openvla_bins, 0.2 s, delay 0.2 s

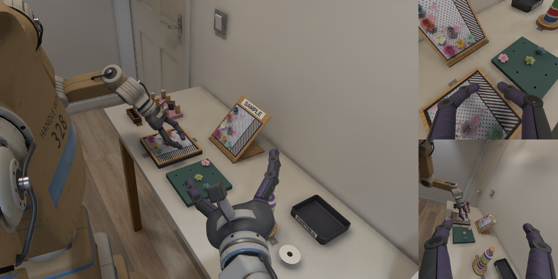R 37 52 510, -4 -54 84, 92 -34 -18, 126, tips 0 -74 146, 0 74 147. L -98 6 1066, 63 66 41, -13 60 -79, 32, tips 0 25 146, 0 -24 146. Base. Camera 718, 5 -80 -60

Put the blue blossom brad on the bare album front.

128 128 128 128 128 128 255 128 128 128 128 128 128 146 149 102 129 138 136 65 128 128 128 128 128 128 128 128 128
